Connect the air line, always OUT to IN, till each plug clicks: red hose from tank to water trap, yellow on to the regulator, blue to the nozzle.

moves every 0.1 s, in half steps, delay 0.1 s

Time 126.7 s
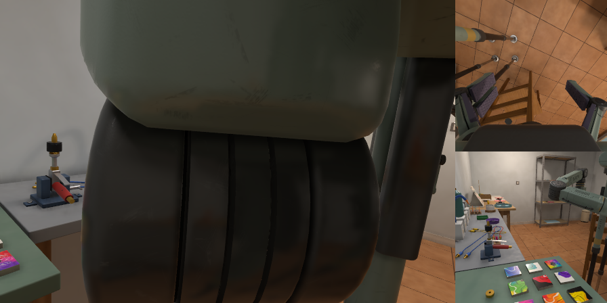C508 R576521355500600500527500596120e491489367

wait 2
B501497498
B503492496
B504489495
B505486494
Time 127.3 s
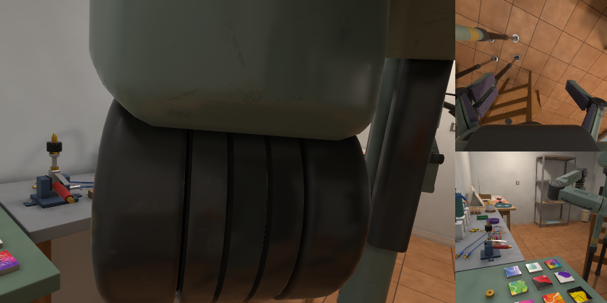C508 R577521357500600500527500596120e492489369

B506482492
B507479489
B508476488
B509473487
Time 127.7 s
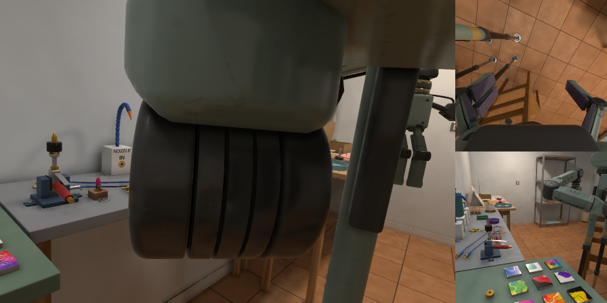C508 R579521365500600500530500595120e494489378

B510470486
B511468484
B511466483
B512464482
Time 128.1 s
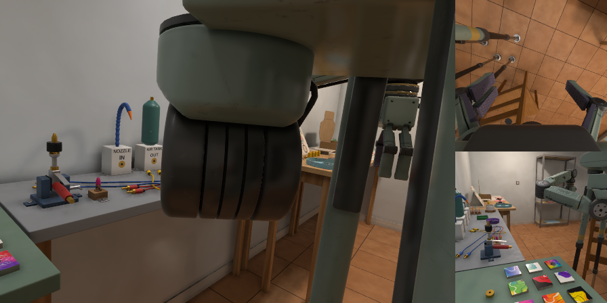C508 R583521378500600500534500594120e498489394

B513461482
B513460481
B514458480
B514457479
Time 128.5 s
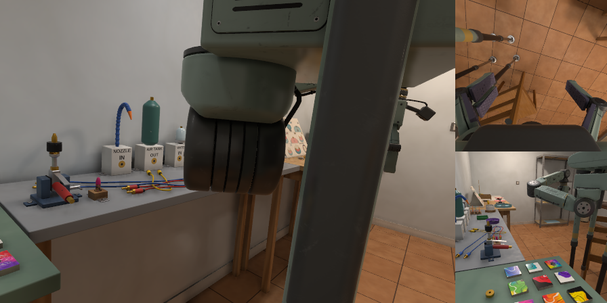C508 R588521394500600500539500592120e505489414

B514456479
B514456479
B515456478
B515455478
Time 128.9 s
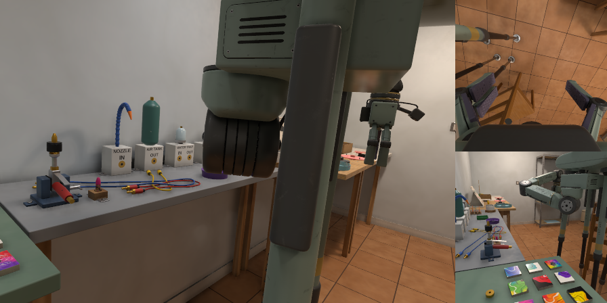C508 R596521412500600500545500589120e514489438

B514455478
B514456479
B514457479
B514457479
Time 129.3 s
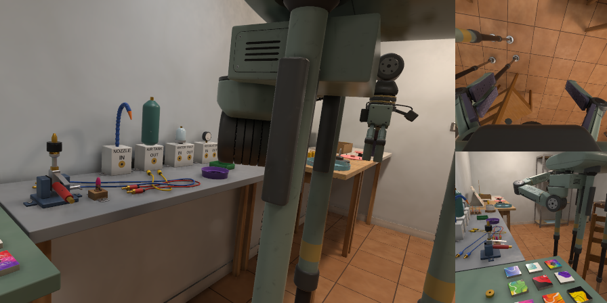C508 R605521430500600500551500586120e525489460

B514459480
B513461481
B513462482
B512465483
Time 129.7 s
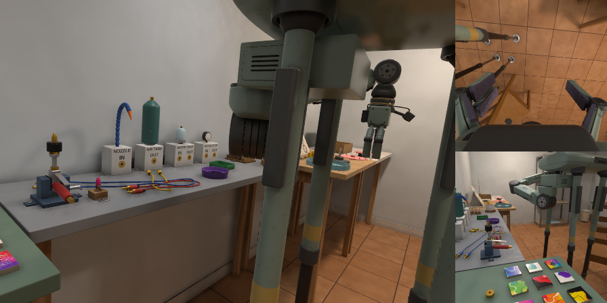C508 R614521445500600500556500583120e536489481

B511467484
B510469485
B509472487
B508475488
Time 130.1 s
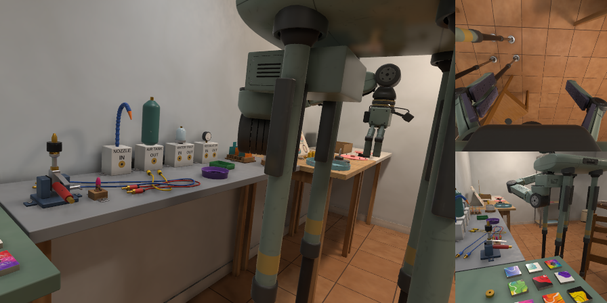C508 R622521457500600500560500580120e546489497

B507478489
B506482491
B505486493
B504489495
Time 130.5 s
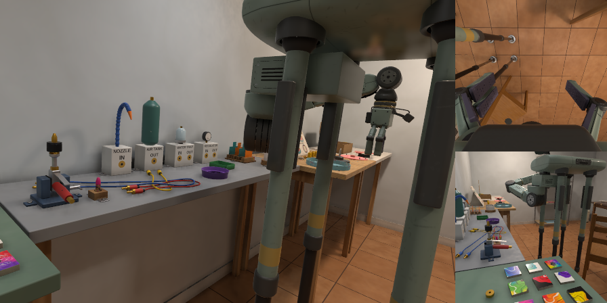C508 R628521464500600500562500578120e554489507

B503492496
B502495498
hold
hold
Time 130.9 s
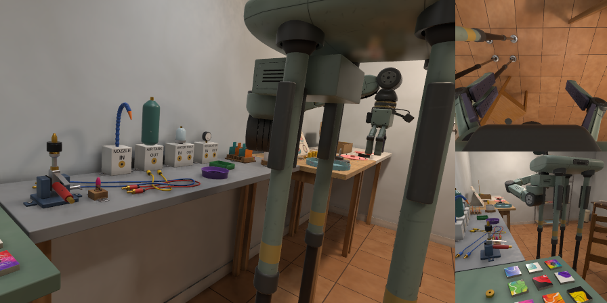C508 R629521467500600500563500577120e556489511

hold
hold
R486502520500498500460e474486504
R470502542500496500460e440468508
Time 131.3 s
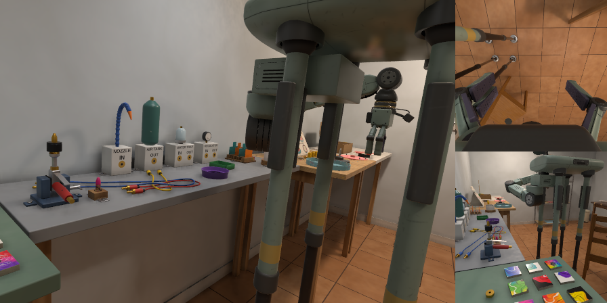C508 R629521467500600500563500577120e556489511

R450502570500494498460e402458510
R434504588502490494460e384484514
R420506598506486492460e370496510
R416506592508484492460e366488496
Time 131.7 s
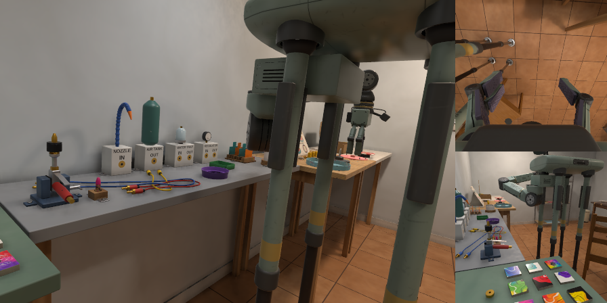C508 R617522483503600501558497581096e537483514

R408506588510482492460e364492486
R404506578512482490460
R398506576514482490460
R396506568516480492466
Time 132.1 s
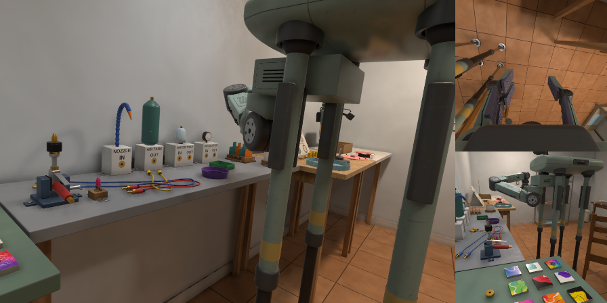C508 R597523502510599510546486588060e508483512

R392506560516478494500
R388506554516478496500e390532448
R382506546514478498500
R382506538512476500500e396506420
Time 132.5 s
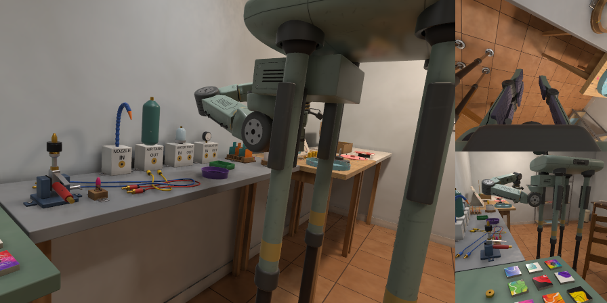C508 R573525515512596523531474591030e481489502

R378506530510474502500e400488404
R376506522506474504500
R376506516502474504500
R376508508500474506500
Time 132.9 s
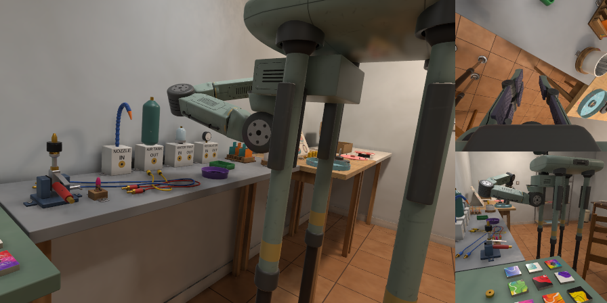C508 R546526521506595531514468594030e459491483

R374508498500474506500e440496392
R376506490500474506500e448486384
R378506482500474506500
R376508476498474506500
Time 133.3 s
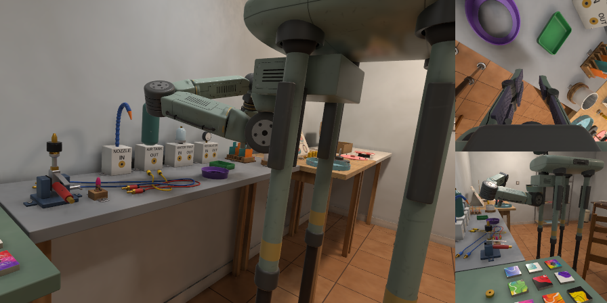C508 R518528520497595532496468595030e446492460

R380508468498474506500e476496382
R380510458496474506500e484486372
R386510450494474504500
R390512446490476504500
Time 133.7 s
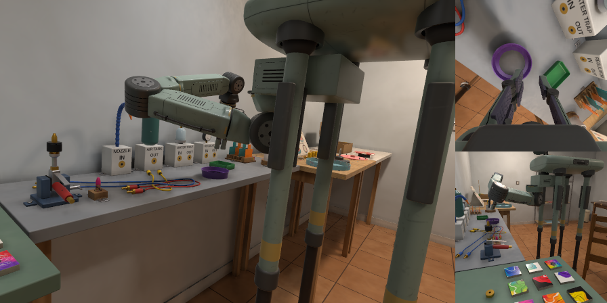C508 R492530512488595528479470593030e440493434

R394516438486476504500e512480394
R396516430484474502500e518476394
R400514422482476502500e524478406
R406514418480478500500e530470412
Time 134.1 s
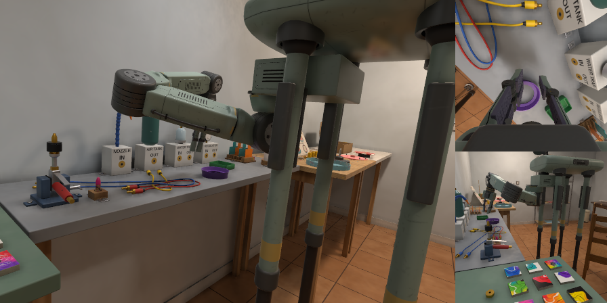C508 R469533498483597516462479590030e442492410

R414514412480478498500e532478418
R422514408482478498500e538474420
R426514400484480498500e548468418
R432514394486482498500
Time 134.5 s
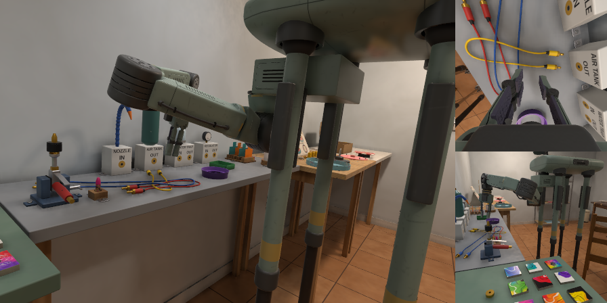C508 R450536478483599499448491585030e449487391

R440518390488482498500
R450522394490484498500
R460528406492488498500
R470530422496490500500
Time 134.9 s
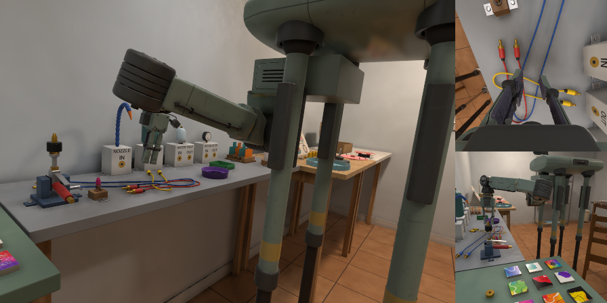C508 R438541454486598490437499578030e460488374

R482526448
R490520472
R496512490
hold
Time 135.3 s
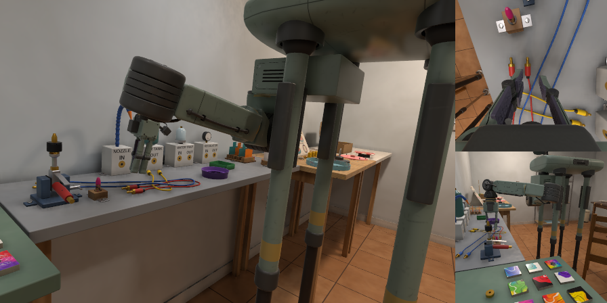C508 R434546444486598488435500576030e466492365

R500500500500498500500
hold
R500500500500500500492
R502508500
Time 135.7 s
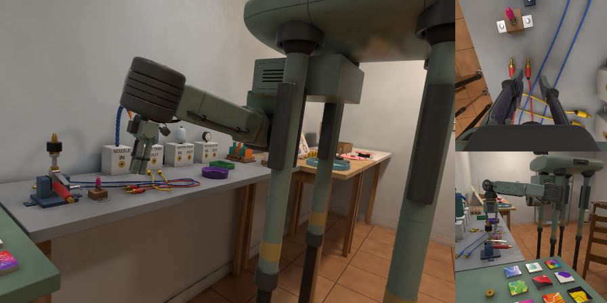C508 R434546444486598488434500575030e467492364

R504518498
R504532494500498500500
R504540494
R504542496500498500500
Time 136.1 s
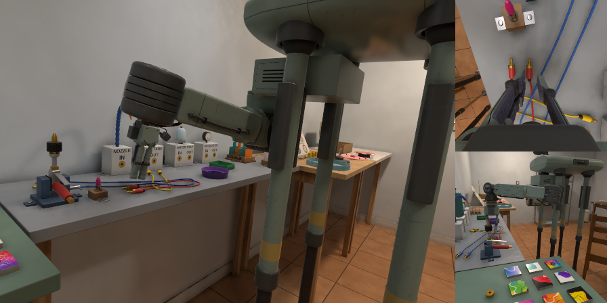C508 R435551443487598488434500575022e467494364

R502536498
R500524500
R500514500
R500506500
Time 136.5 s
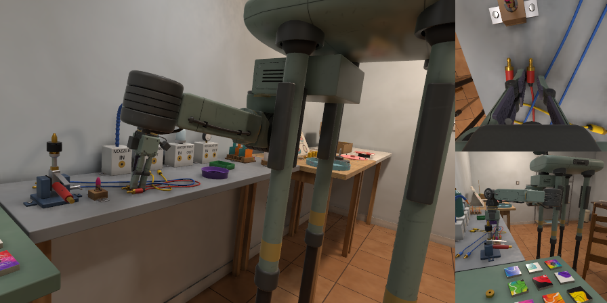C508 R435558443487598488433500574022e467497363

hold
hold
R500502500498500500478
R502500500
R502500500
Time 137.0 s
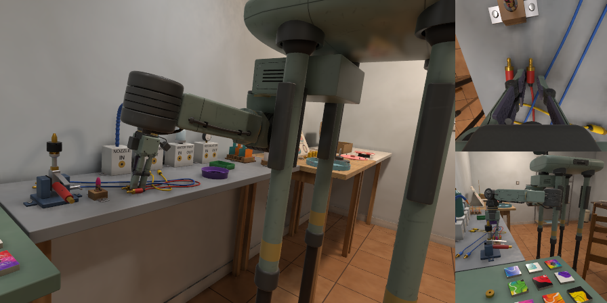C508 R435558443486598488433500574021e467497363

hold
hold
hold
hold
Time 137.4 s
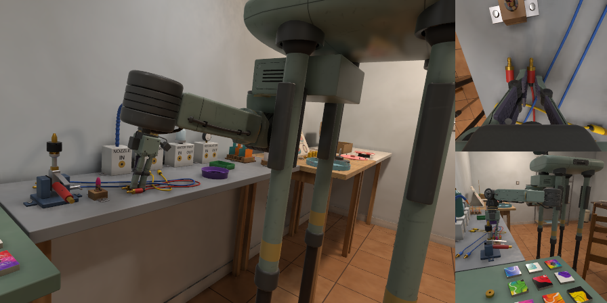C508 R435558443486598487433500574014e467497363

R500478502
R500454506502504500500
R504434520504518506500
R508426536506532514500
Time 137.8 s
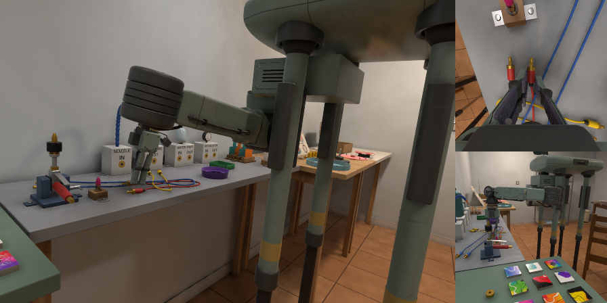C508 R435553444486598488434500575013e467495363

R512432550510542518500
R514446558514548516500
R514462562512550512500
R514472566508552508500
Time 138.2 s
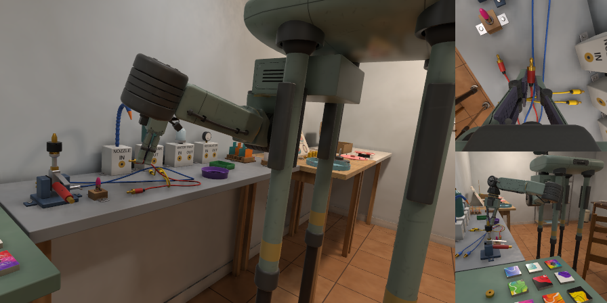C508 R438538454473596501460487591013e467491364

R516482570500554506500
R518494574494552506500
R520500576492554506500
R518500572488552504500
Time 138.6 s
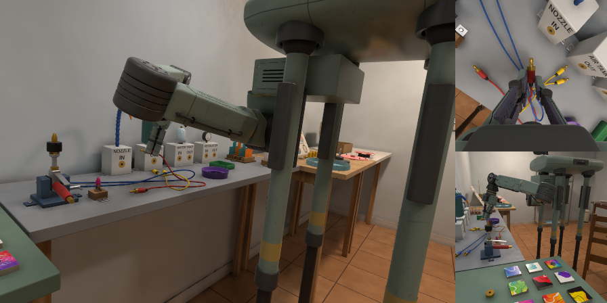C508 R441534469471595513499486599013e460492372

R518502570480548506500e452480582
R518506566470542508500
R516514560462536510500
R514520554458532512500
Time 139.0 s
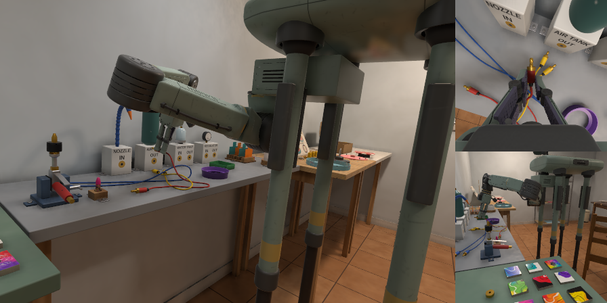C508 R445535484471595509535502594013e450487390

R512528552454528514500
R506534548456524514500
R494544542470518510500
R482550532484512504500
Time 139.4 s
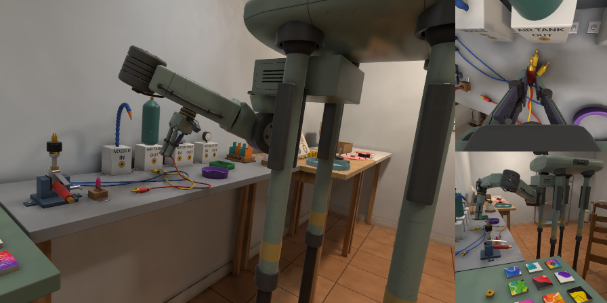C508 R448541496462591484552536577013e445477419

R478542520
R482526510
R490512502
hold
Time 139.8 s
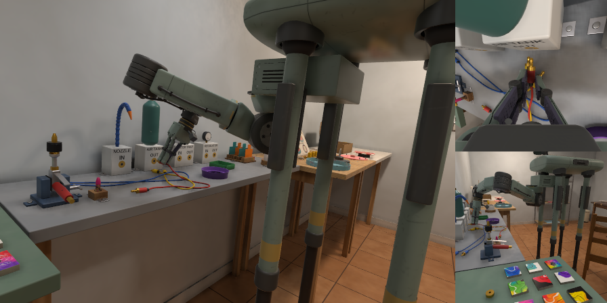C508 R444550500459589479555542572013e443480428

hold
hold
R492500506500500502500
R484500514
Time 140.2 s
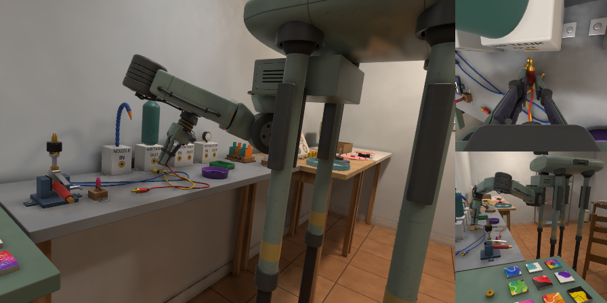C508 R443550501459589480555542572013e443480427

R482500516
R484500514
R484500512502500502500
R482500514
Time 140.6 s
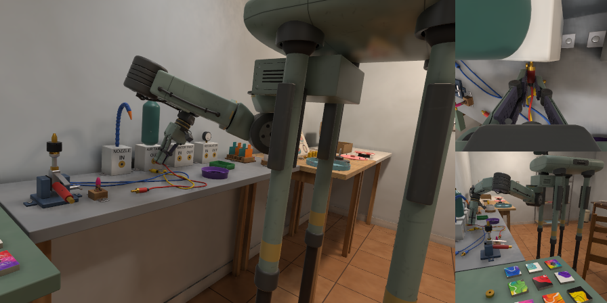C508 R440550503459589479555543572013e443481430

R478500518
R478500516504502504500
R474500520
R468500524506504506500
